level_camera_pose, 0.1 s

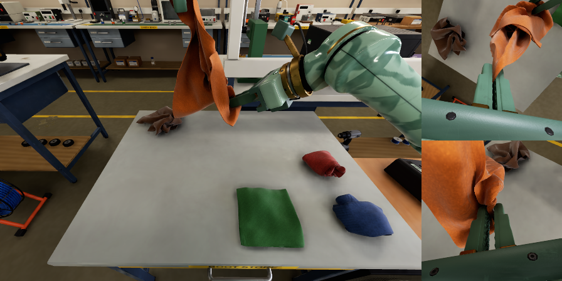R 61 192 344, -67 58 47, 58 0 82, 8. L -52 13 349, 0 96 27, 25 26 -93, 2. Base. Head 0 43. Camera 1268, 0 68 73, 100 0 0
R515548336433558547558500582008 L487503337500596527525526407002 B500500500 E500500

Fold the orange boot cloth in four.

R515548336433558547558500582048 L487503337500596527525526407000
